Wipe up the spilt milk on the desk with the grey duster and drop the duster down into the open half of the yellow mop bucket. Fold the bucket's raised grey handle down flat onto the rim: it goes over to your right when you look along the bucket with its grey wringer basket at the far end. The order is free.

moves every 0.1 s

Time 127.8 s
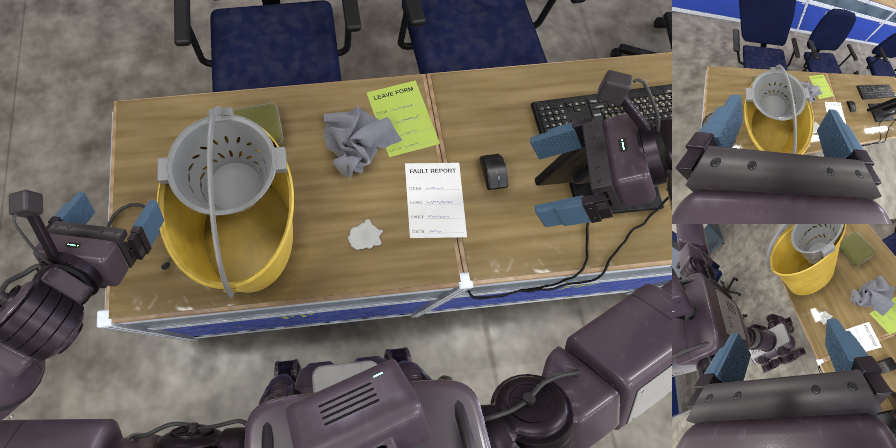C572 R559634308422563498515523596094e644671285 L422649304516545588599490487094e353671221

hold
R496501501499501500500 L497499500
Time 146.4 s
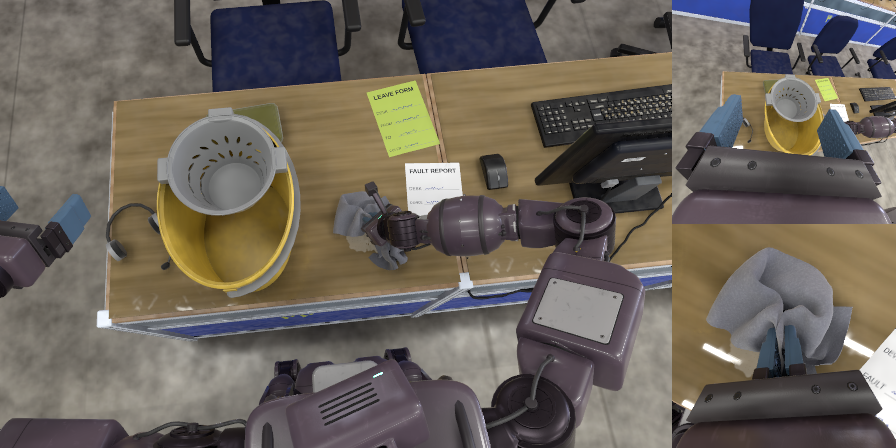C572 R517783340465586537574501568007e610702311 L402639302516546587599490487094e352681221

R468500503e473509511
R470500487e479512506
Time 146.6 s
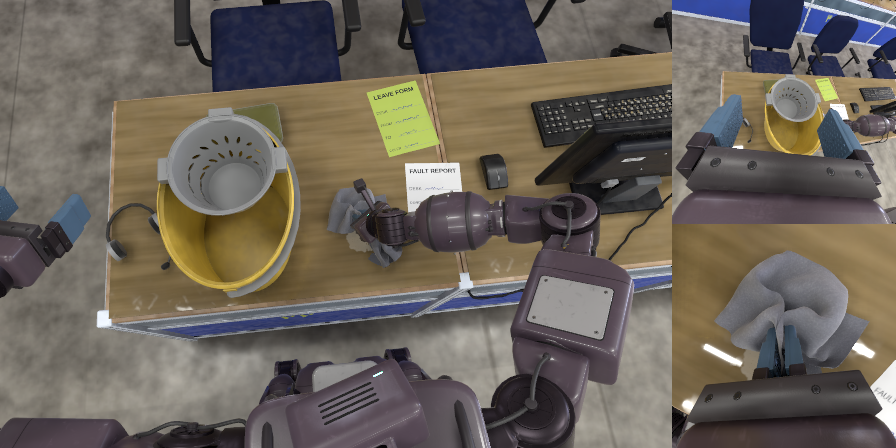C572 R511783340466586537574500568007e605703314 L402639302516546587599490487094e352681221

R481500472e490514499
R494500466e501512495
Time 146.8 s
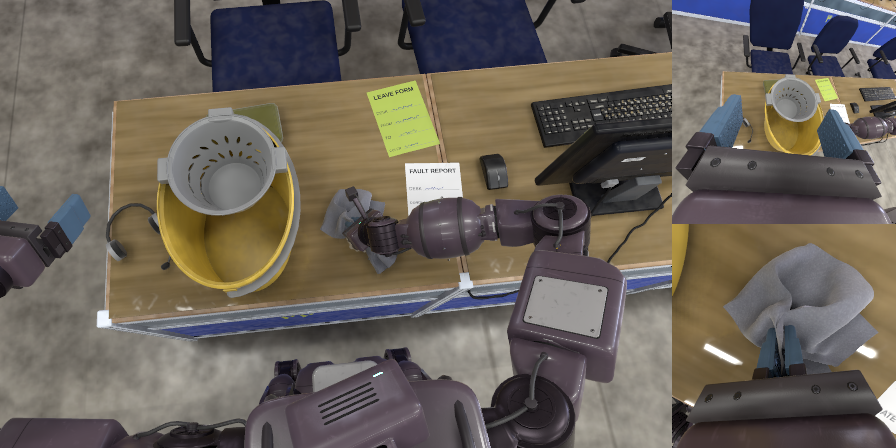C572 R507783334466586537574500568007e602706314 L402639302516546587599490487094e352681221

R504501469
R507500479
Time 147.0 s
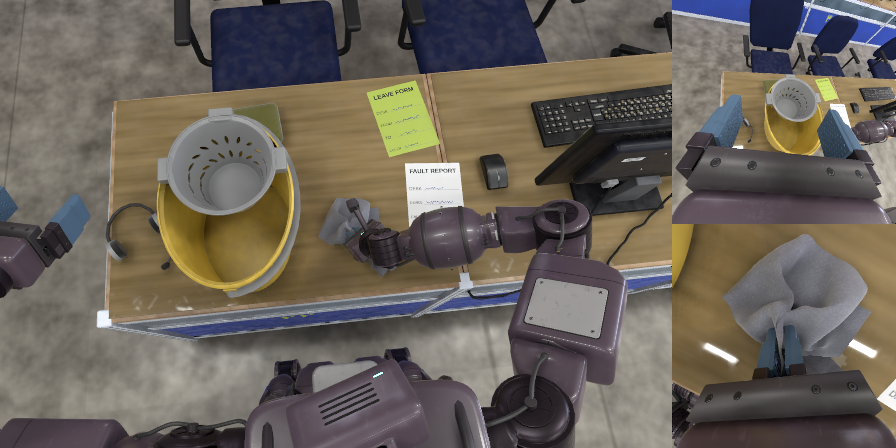C572 R508783328465586537574500568007e604708313 L402639302516546587599490487094e352681221

R505500490
hold
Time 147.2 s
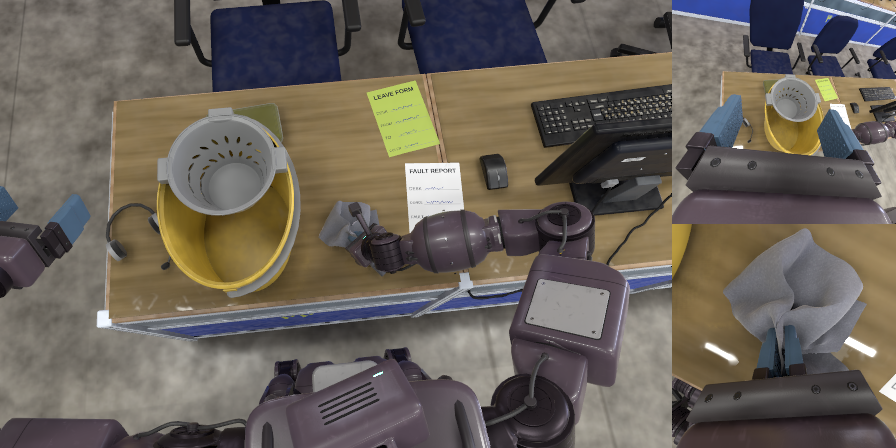C572 R509783327465586537574500568007e605708312 L402639302516546587599490487094e352681221

hold
R500494500
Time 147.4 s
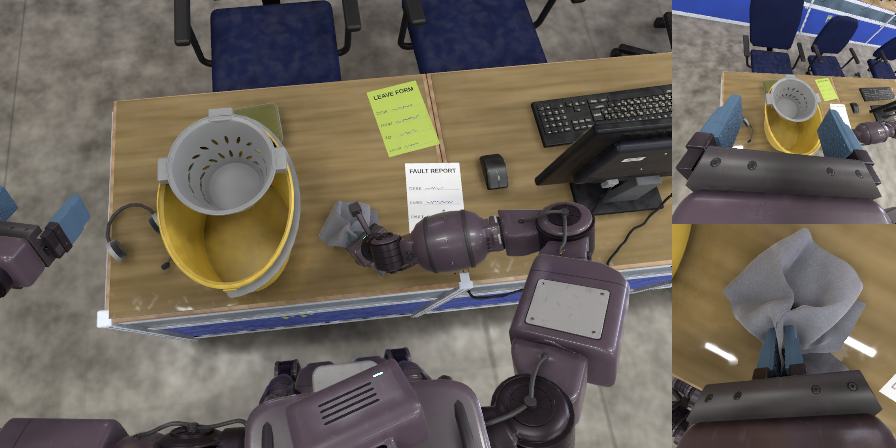C572 R509783327465586537574500568007e605708312 L402639302516546587599490487094e352681221

R500485500
R500470500e503480506
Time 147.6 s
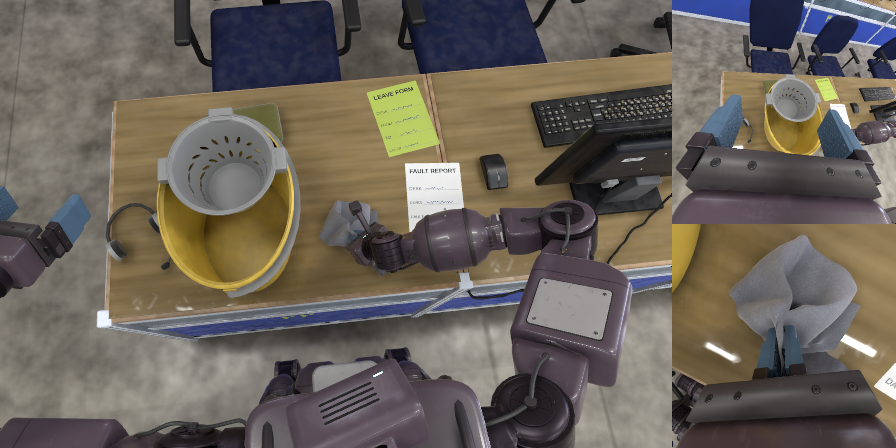C572 R509779327465586537574500568007e606707312 L402639302516546587599490487094e352681221

R500458500e505471508
R500447500e506464508
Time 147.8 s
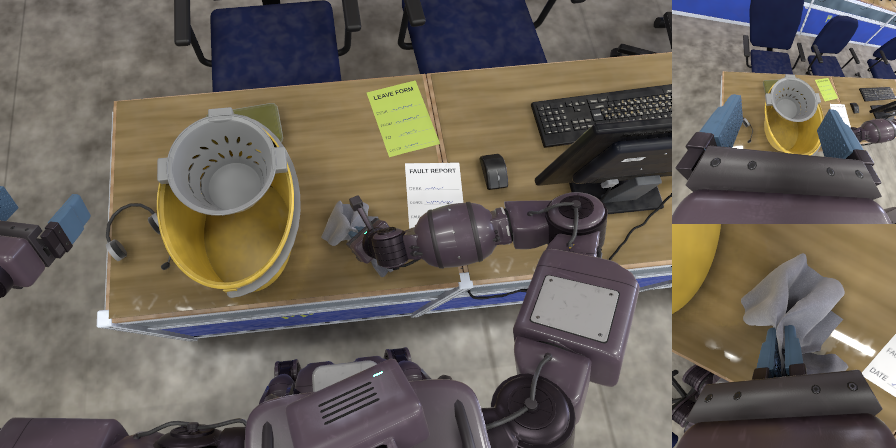C572 R509770327465586537574500568007e607701314 L402639302516546587599490487094e352681221

R501443500500498500500e508461506
R501440501501496501500e510457504
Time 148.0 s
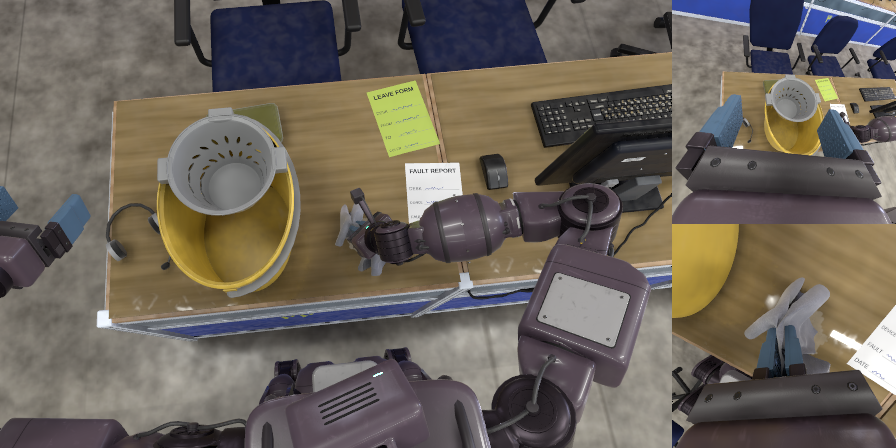C572 R510758327465586537572500569007e608694315 L402639302516546588599490487094e352681221

R502441503501494501500e512455501
R502440504501493502500e513454498
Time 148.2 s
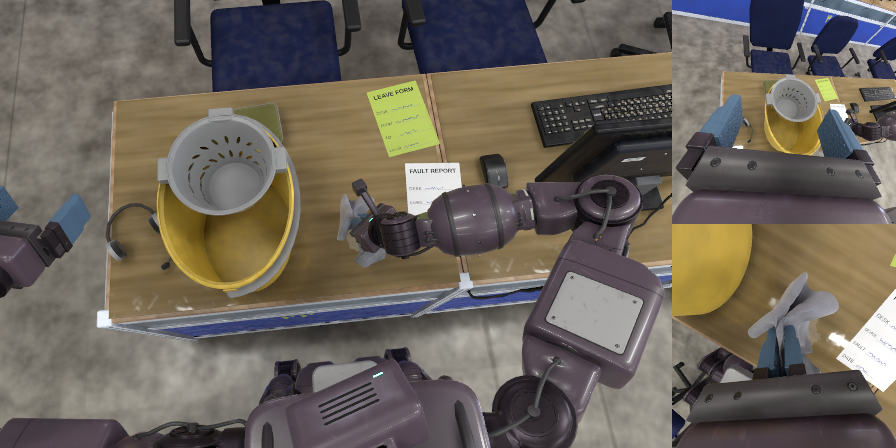C572 R510746328462585536569500572006e610685315 L402639302516546587599490487094e352681221

R503441503501492502500e514454495
R503440503501491502500e515455492
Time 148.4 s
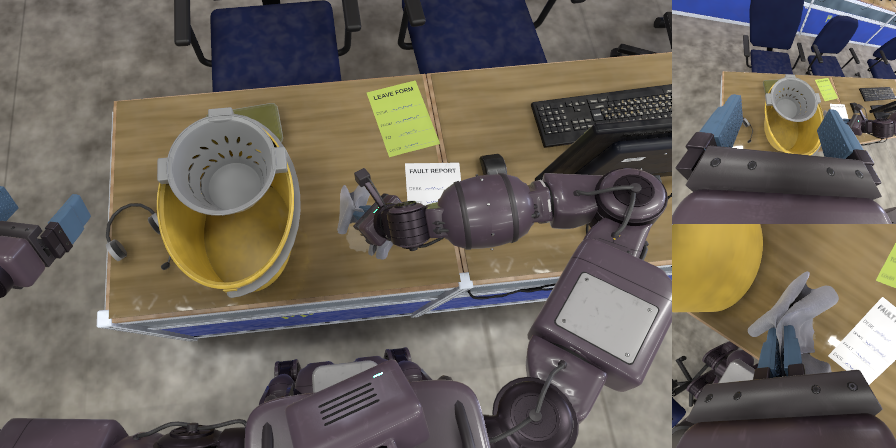C572 R511734328459584534565501576006e613675314 L402639302516546587599490487094e352681221

R503440504501491502500e514457489
R502440503501491502500e513459488
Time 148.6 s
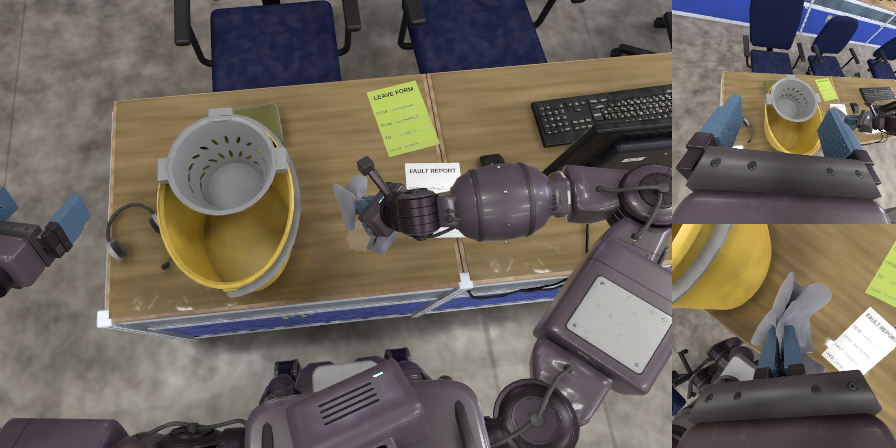C572 R511721329456583532560501580006e616666312 L402639302516546587599490487094e352681221

R500441502501491502500e510462488
R493442499501490502500e504467491
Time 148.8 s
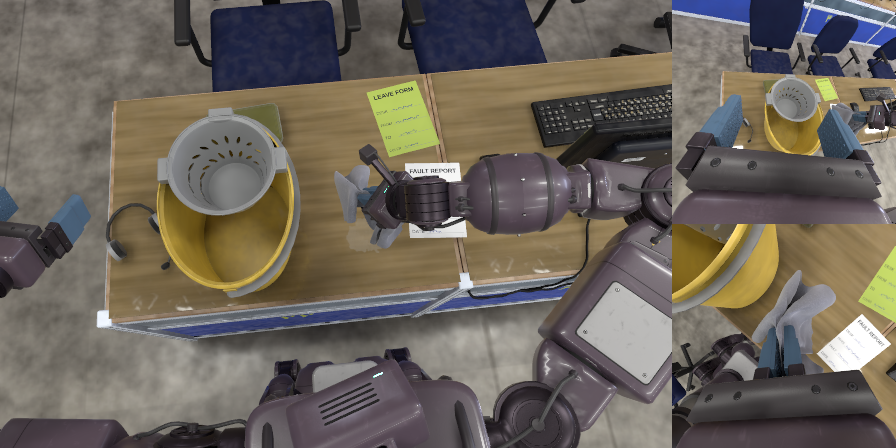C572 R511709330452583530555501584006e618659310 L402639302516546587599490487094e352681221

R484444497501490502500e495472497
R471452491501490502500e483476506
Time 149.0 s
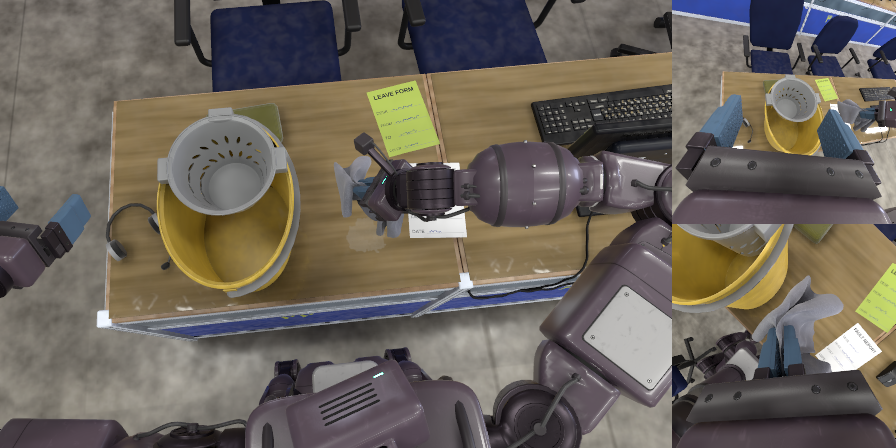C572 R507698328449582527549501587006e618653309 L402639302516546588599490487094e352681221

R459463487501491502500
R450476483501492502500
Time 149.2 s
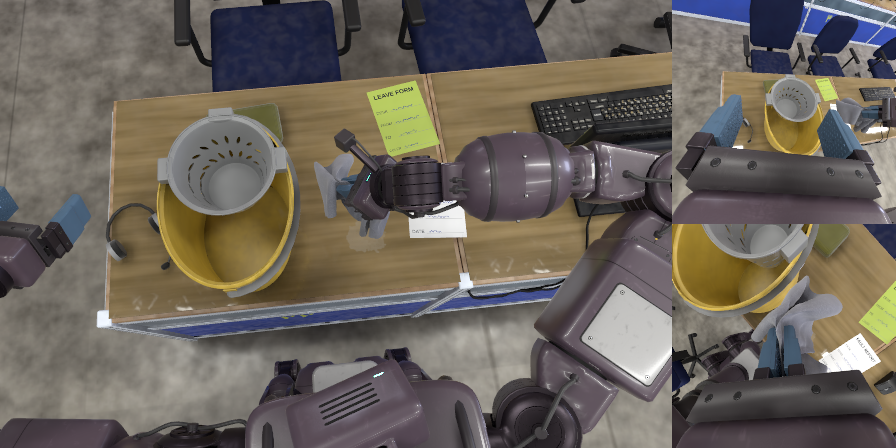C572 R498691326446581525543501590006e612649312 L402639302516546587599490487094e352681221

R446486480501493502500
R444493479501493502500e447495521
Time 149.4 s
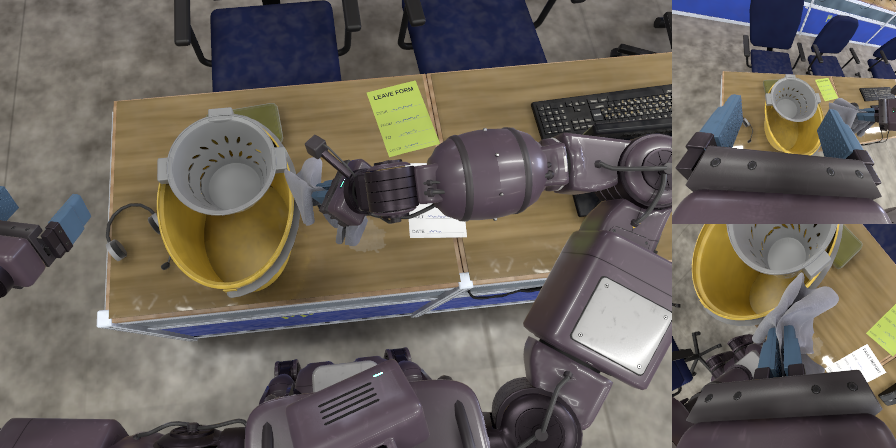C572 R487689321444580522539501592006e602648316 L402639302516546587599490487094e352681221

R444498479501494502500e444495518
R443500479501495501500
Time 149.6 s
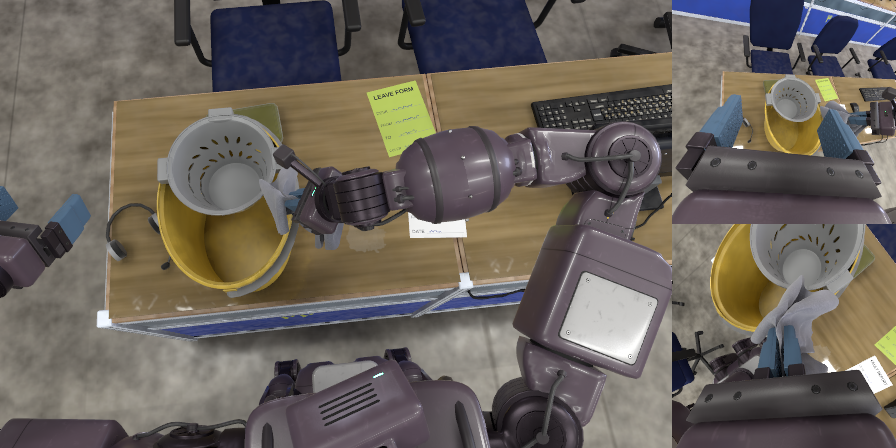C572 R476689317443579521535501594006e591646320 L402639302516546587599490487094e352681221

R443500479501495501500
R444499480501495502500
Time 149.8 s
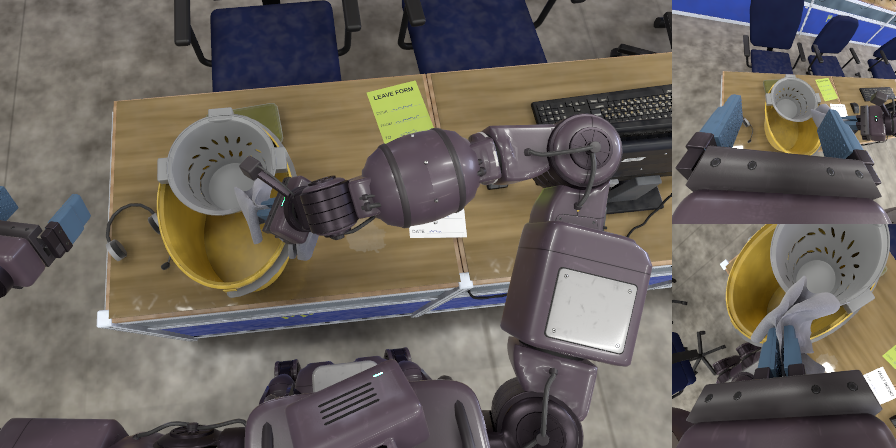C572 R464689313442579519532501595006e579646323 L402639302516546587599490487094e352681221

R446501479501495502500e444500504
R450509481501495502500e448504502
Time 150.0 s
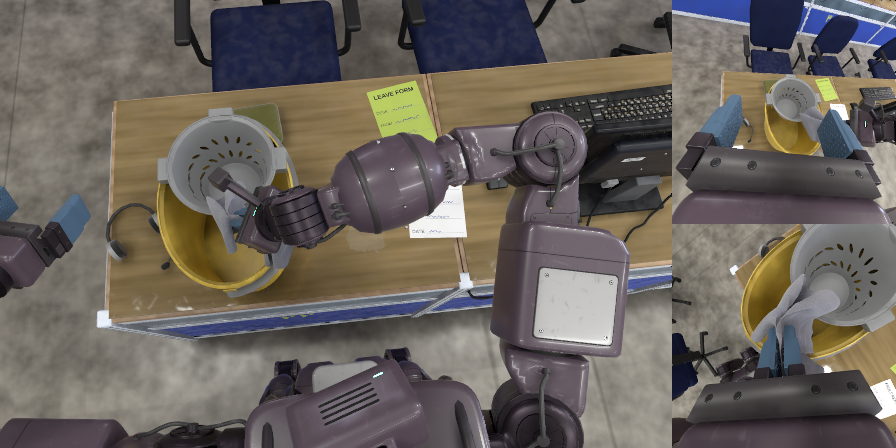C572 R453689309440578517528500596006e567647324 L402639302516546587599490487094e352681221

R456519484501496501500e454510501
R469530489500497501500e467519502
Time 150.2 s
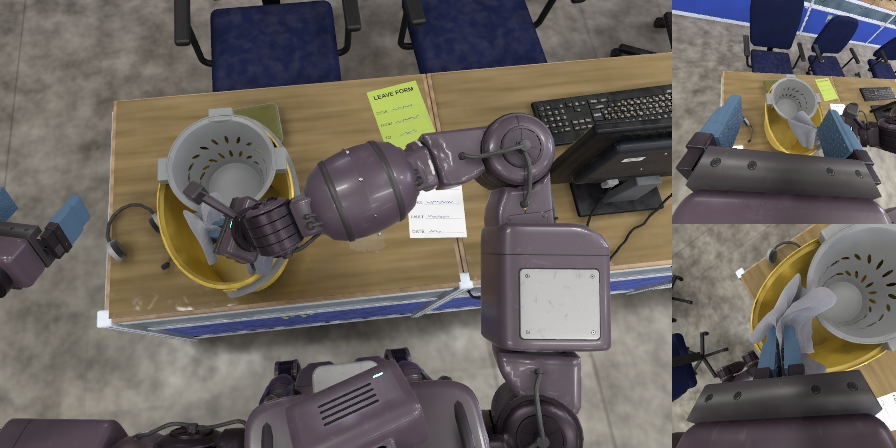C572 R445694306439578516526500597006e558648324 L402639302516546587599490487094e352681221

R482536494e479523503
R493539498e489526504
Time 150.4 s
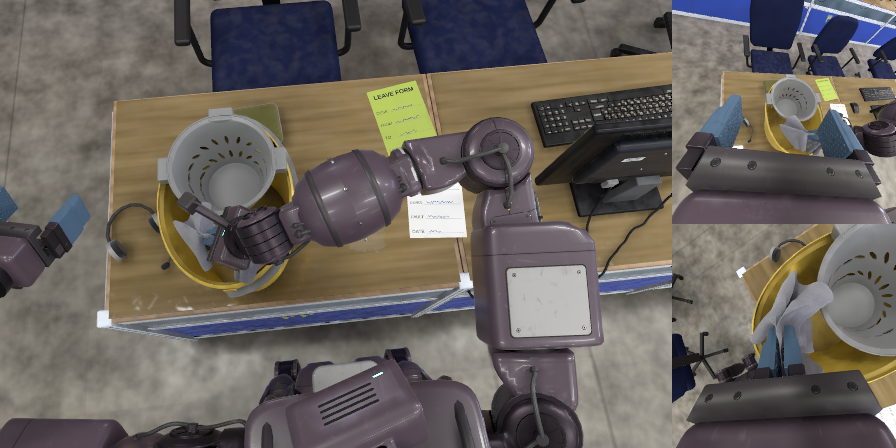C572 R442701305439578515525500597006e553653325 L402639302516546587599490487094e352681221

R498539500e495525504
R500531501
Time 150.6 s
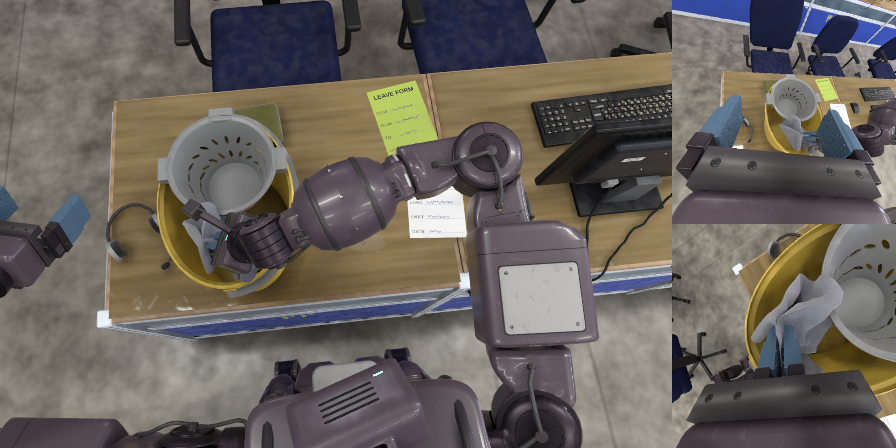C572 R442709305439577515525500597006e551658325 L402639302516546587599490487094e352681221

R500521500
R500510499
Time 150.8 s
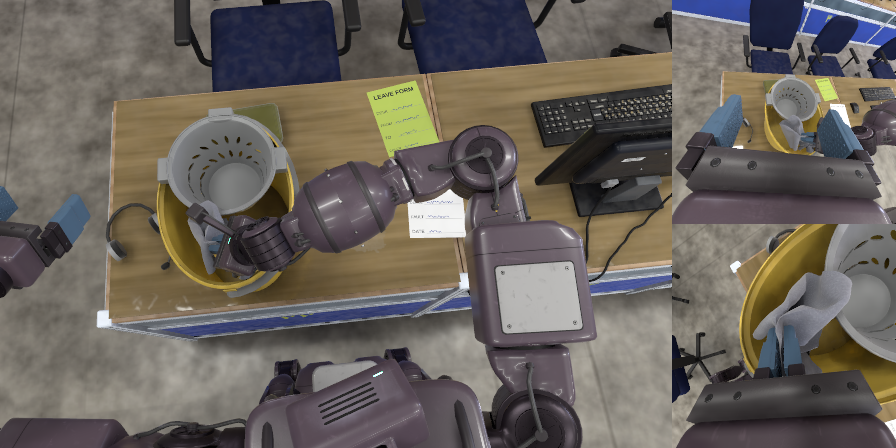C572 R442712305438577515525500597006e551661326 L402639302516546587599490487094e352681221

hold
hold
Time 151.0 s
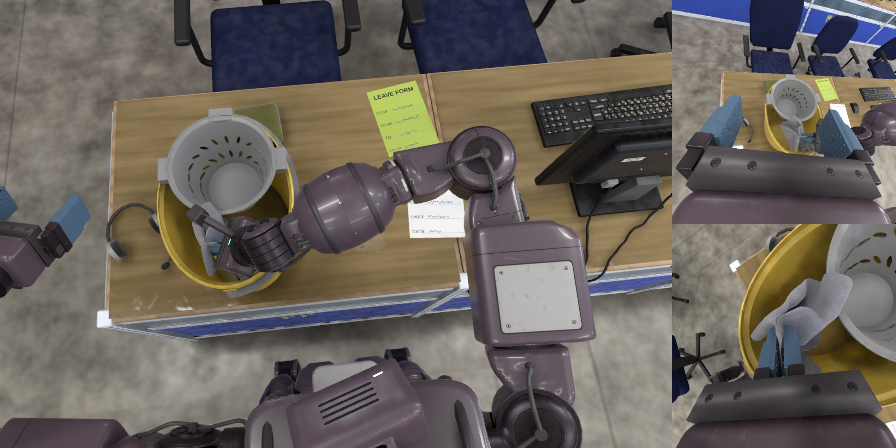C572 R441713304439577515525500597006e551662326 L402639302516546587599490487094e352681221

R501500501
hold
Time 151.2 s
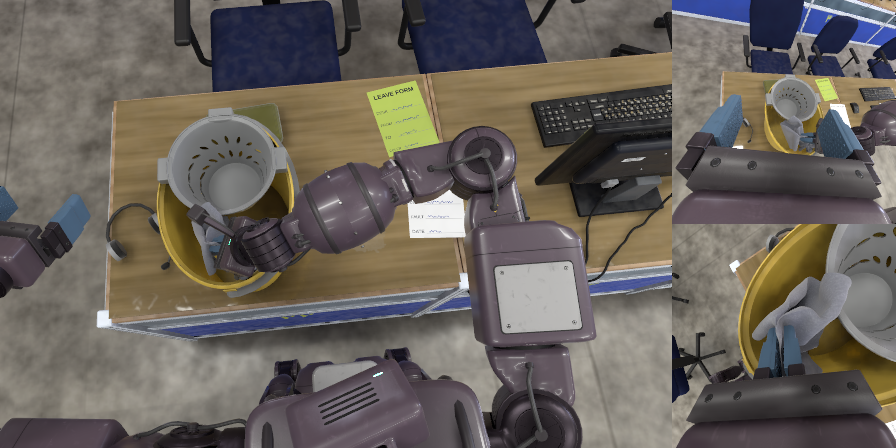C572 R442713305438577516525500597006e551662326 L402639302516546587599490487094e352681221

hold
hold
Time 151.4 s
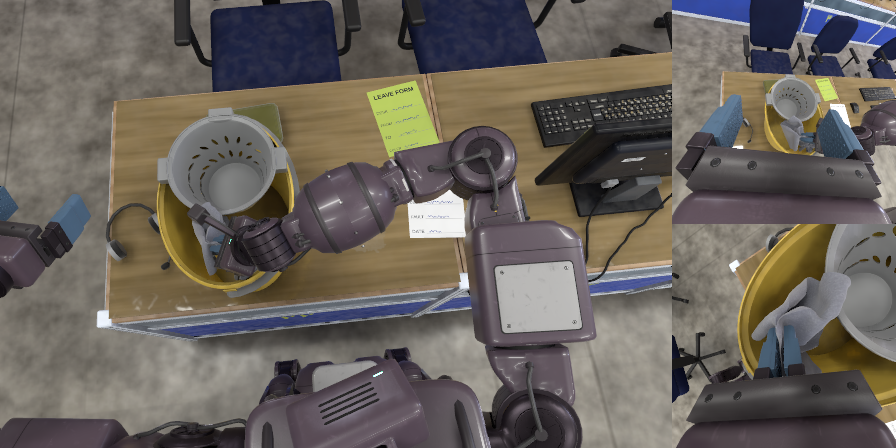C572 R442713305439577515525500597006e551662326 L402639302516546587599490487094e352681221

hold
hold
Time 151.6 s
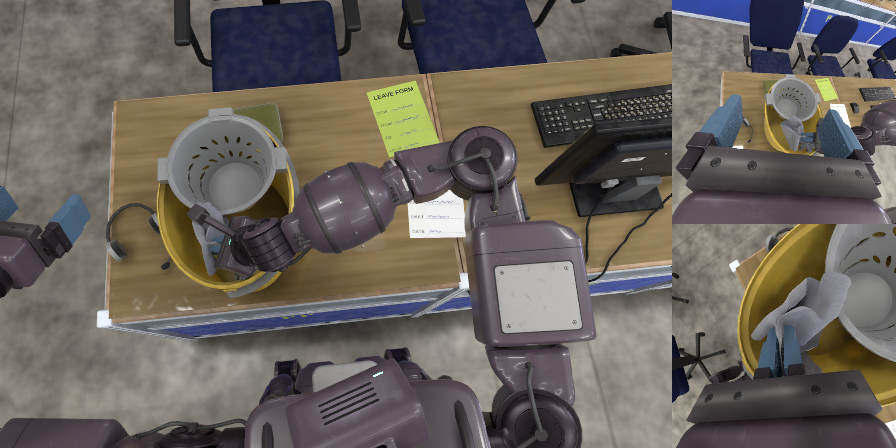C572 R442713305439577515525500597006e551662326 L402639302516546587599490487094e352681221

hold
hold
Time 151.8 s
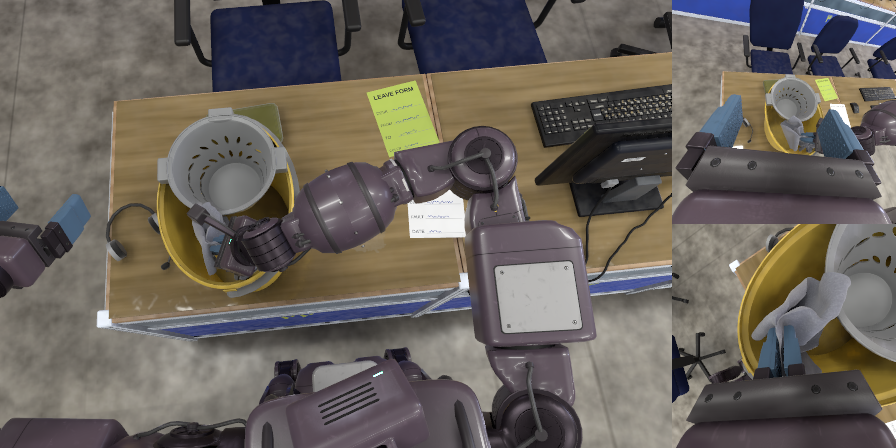C572 R442713305439577515525500597006e551662326 L402639302516546587599490487094e352681221

hold
hold
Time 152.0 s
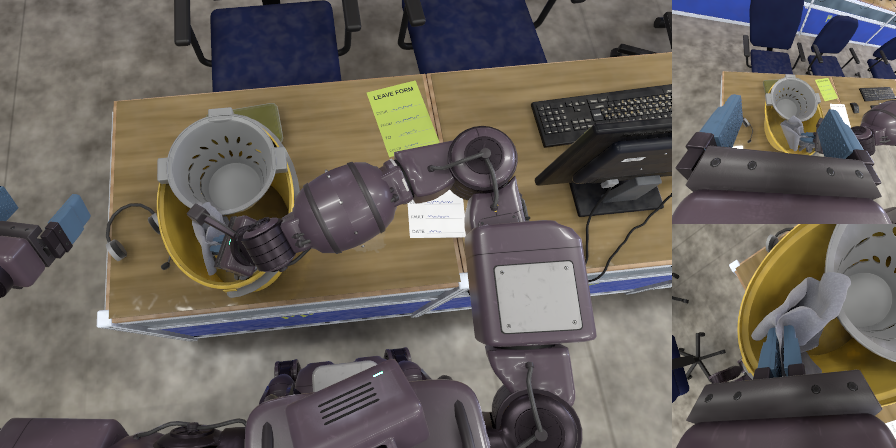C572 R442713305439577515525500597006e551662326 L402639302516546587599490487094e352681221

hold
hold
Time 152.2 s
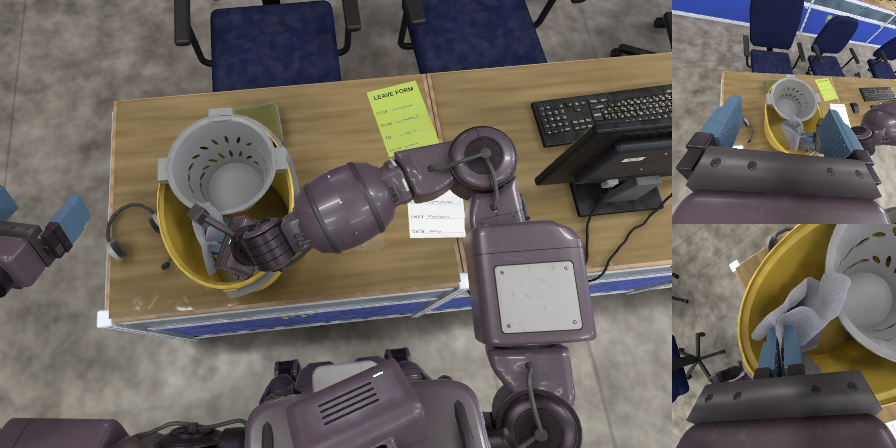C572 R442713305439577516525500597006e551662326 L402639302516546587599490487094e352681221

R500500499500498500500
R500500499500495499500
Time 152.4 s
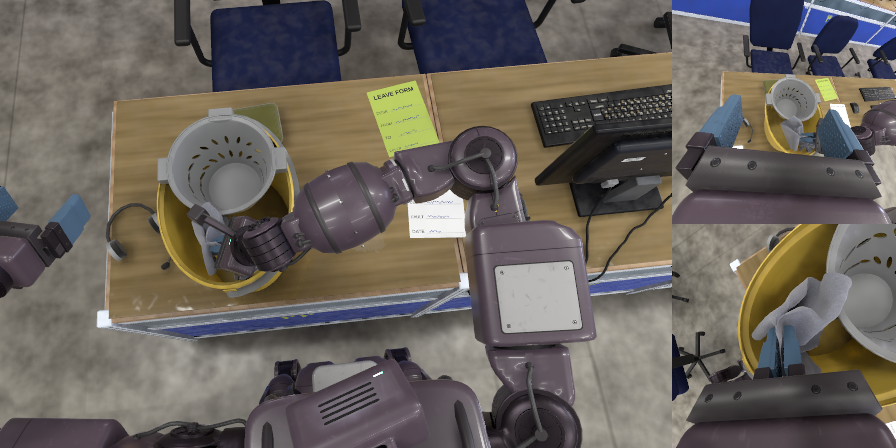C572 R442713304438577514523500597006e551662326 L402639302516546587599490487094e352681221

R500500500500491498500
R499500500500488498500
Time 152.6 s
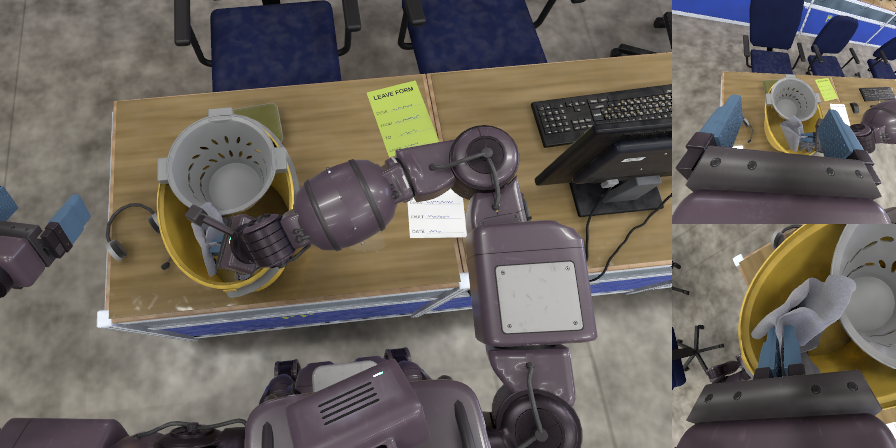C572 R442713305439578510516500599006e551661326 L402639302516546587599490487094e352681221

R500500499500485498500
R500500498500483497500
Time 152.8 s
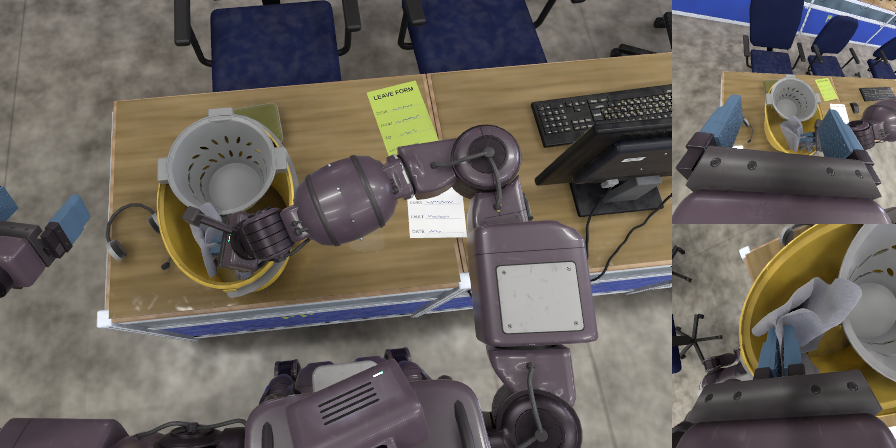C572 R442713304439579503506500600006e552661326 L402639302516546587599490487094e352681221

R500500499500482497500e501495499
R500500499500482497500
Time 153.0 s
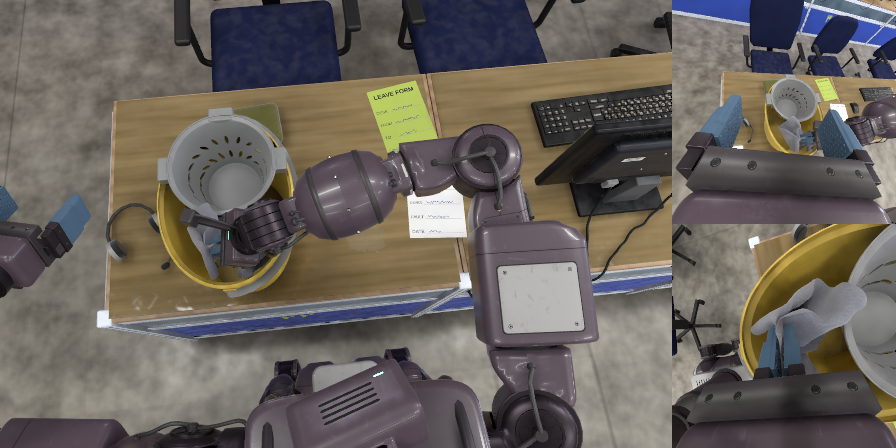C572 R442713304441580496493500600006e552660326 L402639302516546587599490487094e352681221

R501500500500483497500
R501501499500485497500
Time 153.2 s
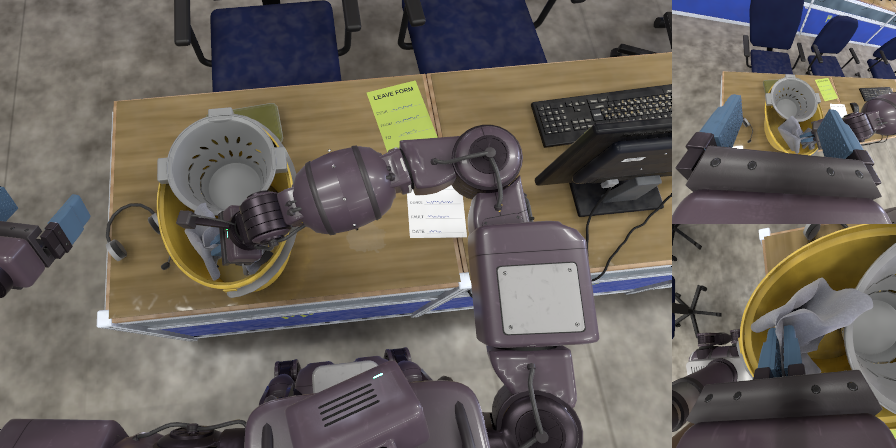C572 R442713304443582489481500598006e552660326 L402639302516546587599490487094e352681221

R500501500500489498495
R500500499500493499500
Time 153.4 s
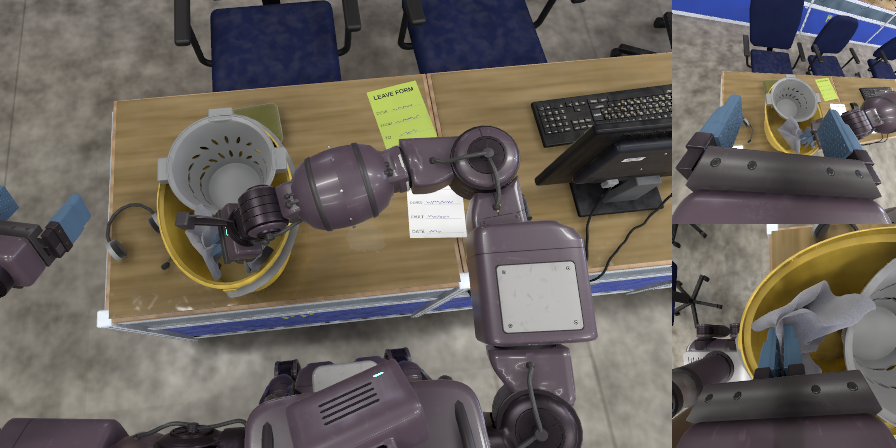C572 R442713304445582485475500597006e552662326 L402639302516546587599490487094e352681221

hold
hold
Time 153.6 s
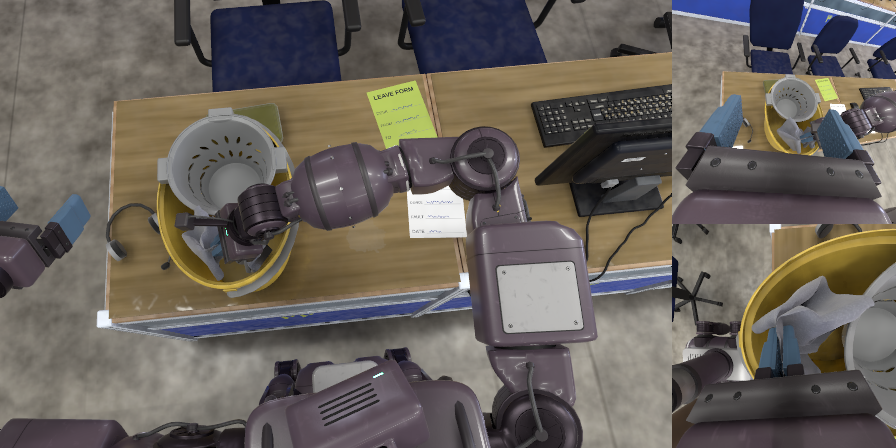C572 R442713304445582484473500596004e552662326 L402639302516546587599490487094e352681221

hold
hold
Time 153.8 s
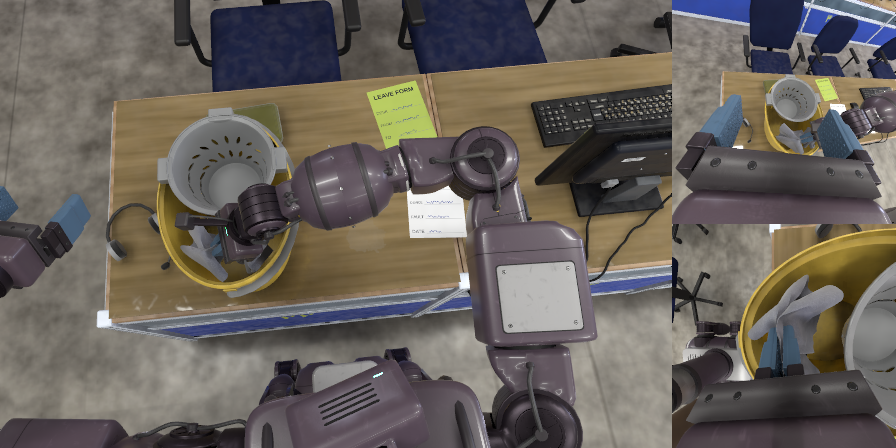C572 R442713304445582484473500596004e552662326 L402639302516546587599490487094e352681221

hold
R500500500
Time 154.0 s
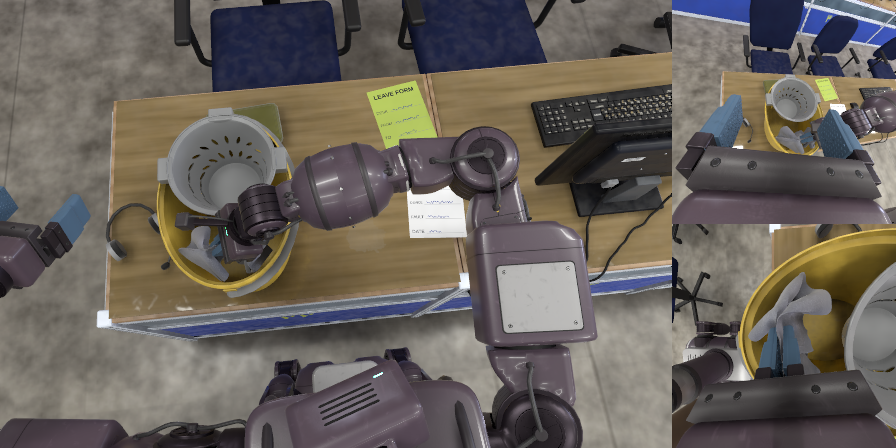C572 R442713304445582484473500596004e552662326 L402639302516546587599490487094e352681221

hold
hold
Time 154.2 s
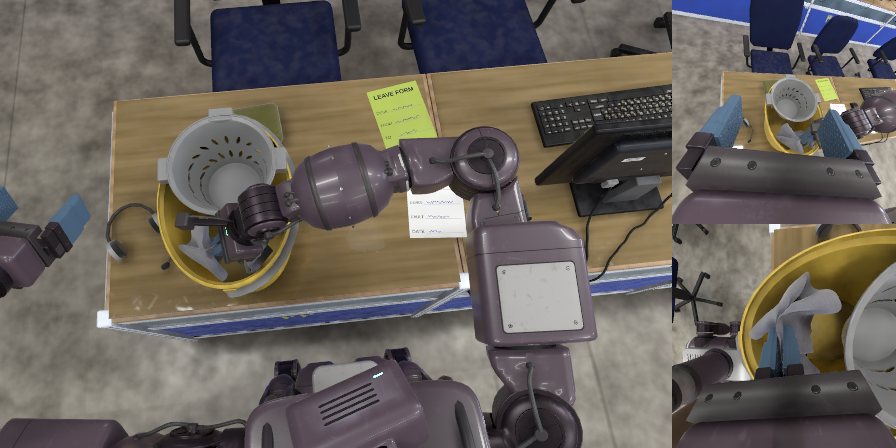C572 R442713304445582484473500596004e552662326 L402639302516546587599490487094e352681221

hold
hold
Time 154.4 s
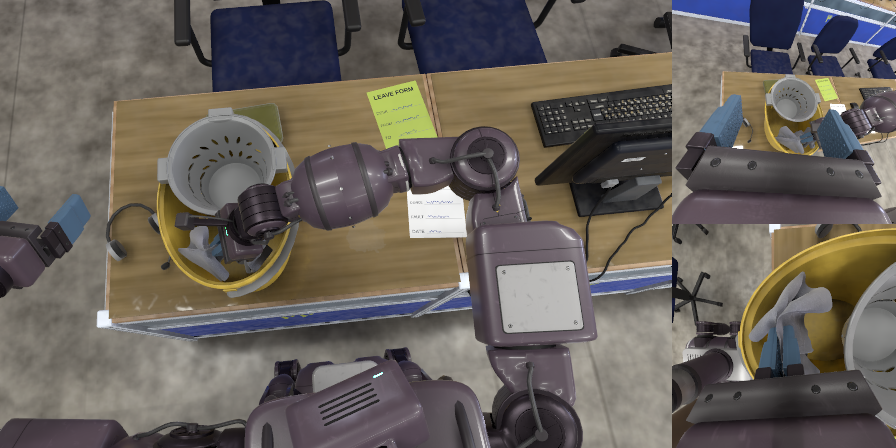C572 R442713304445582485473500596004e552662326 L402639302516546587599490487094e352681221

hold
hold
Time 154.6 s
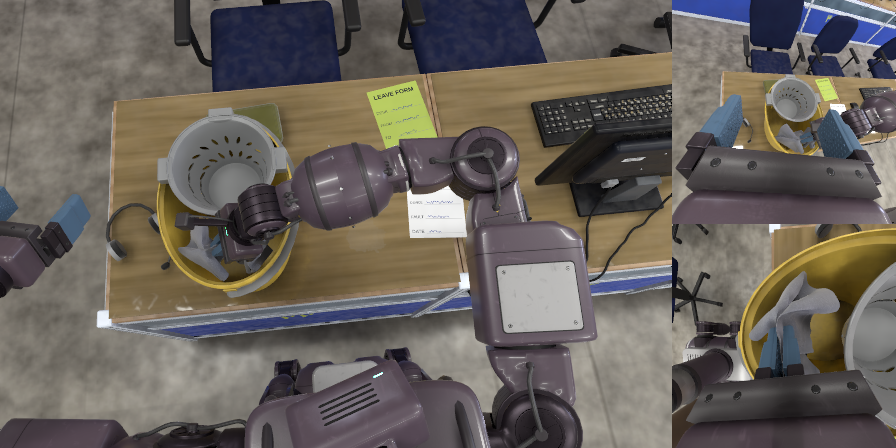C572 R442713304445582485473500596004e552662326 L402639302516546587599490487094e352681221

hold
hold
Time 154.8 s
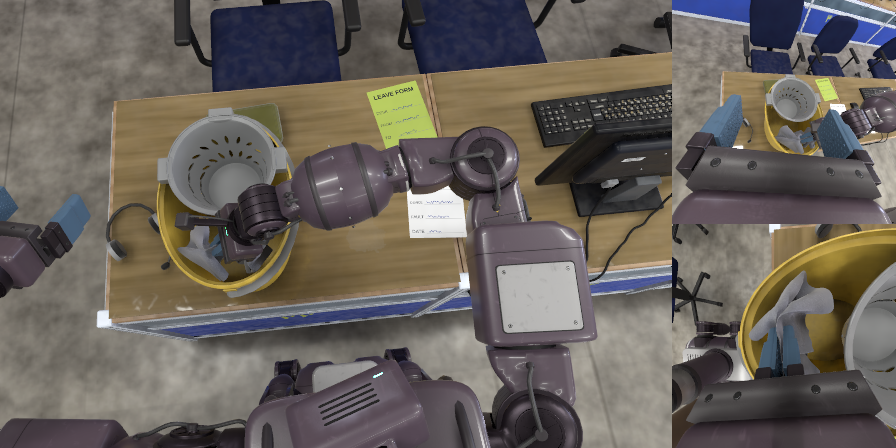C572 R442713304445582485473500596004e552662326 L402639302516546587599490487094e352681221

hold
hold
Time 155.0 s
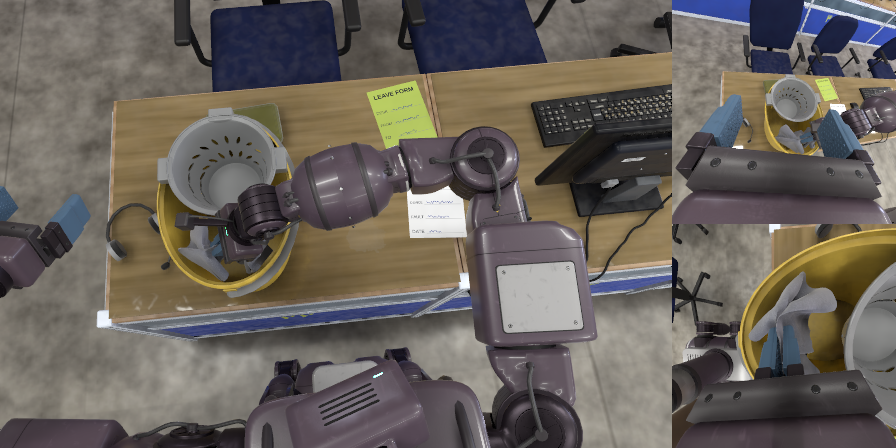C572 R442713304445582485473500596004e552662326 L402639302516546587599490487094e352681221

hold
hold
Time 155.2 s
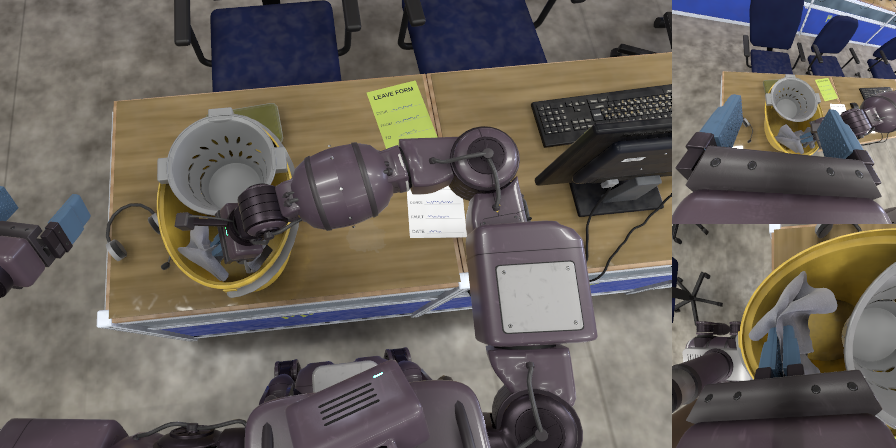C572 R442713304445582485473500596004e552662326 L402639302516546587599490487094e352681221

hold
hold
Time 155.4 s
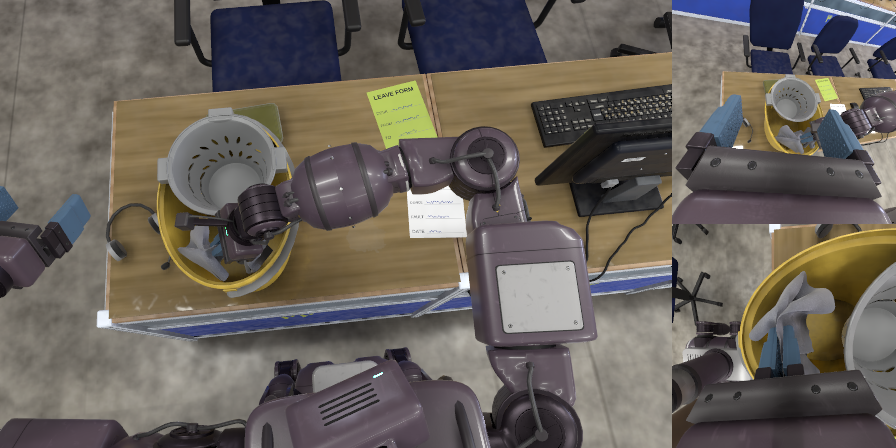C572 R442713304445582485473500596004e552662326 L402639302516546587599490487094e352681221

hold
hold
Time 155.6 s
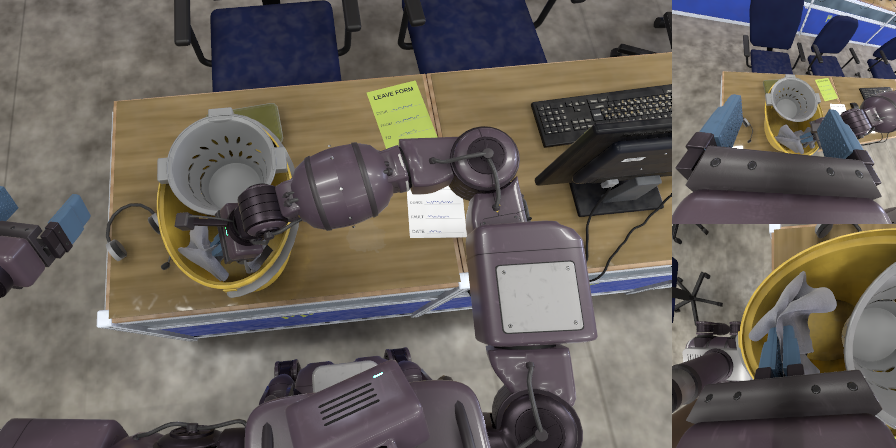C572 R442713304445582485473500596004e552662326 L402639302516546587599490487094e352681221

hold
hold
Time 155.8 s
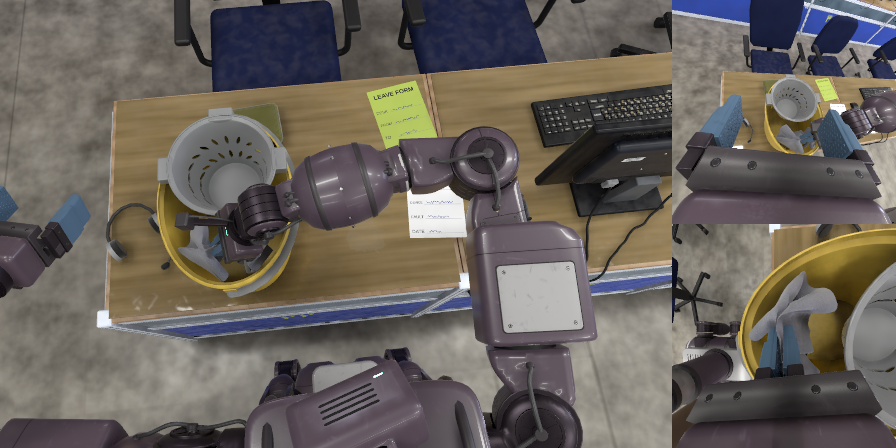C572 R442713304445582485473500596004e552662326 L402639302516546587599490487094e352681221

hold
hold
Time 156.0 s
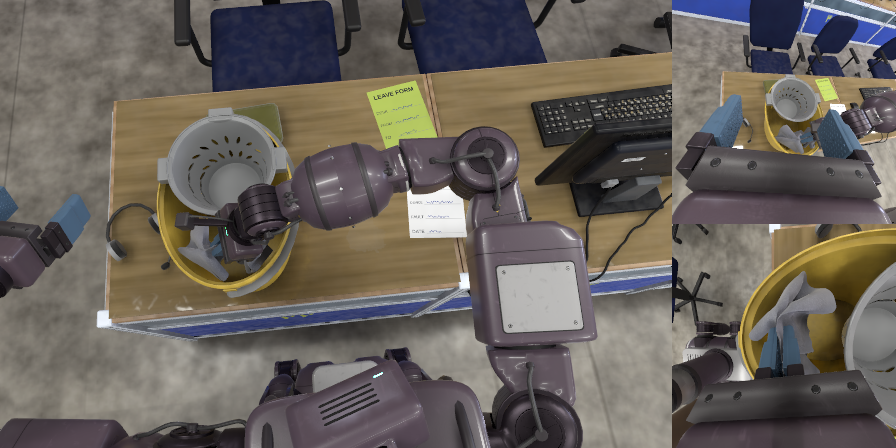C572 R442713304445582485473500596004e552662326 L402639302516546587599490487094e352681221

hold
hold
